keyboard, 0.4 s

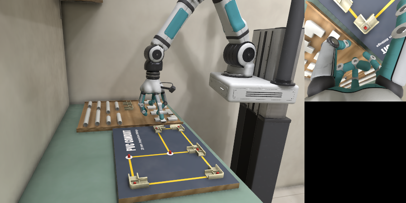R 4 307 878, -2 100 -1, -100 -2 -5, 45, tips 0 -31 147, 111 -36 130, 18 25 147, -18 25 147, 20 6 93. Base. Camera 387, 1 28 96, 100 -3 0

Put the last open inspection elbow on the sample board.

> a29 w55 i1 q35
